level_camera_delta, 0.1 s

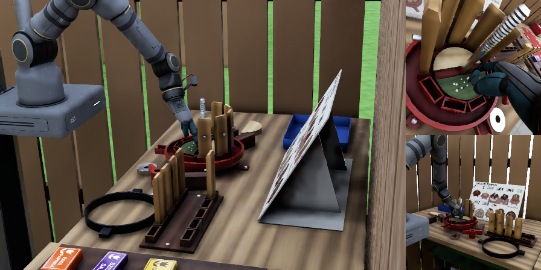R -65 593 1586, 7 98 18, 30 15 -94, 0, tips 27 65 80, 24 92 102, 5 33 54. Base. Camera 670, -1 35 94, 100 4 0

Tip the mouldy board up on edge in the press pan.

R510495525503500510501t500500500i500500500m500500500 B500500500
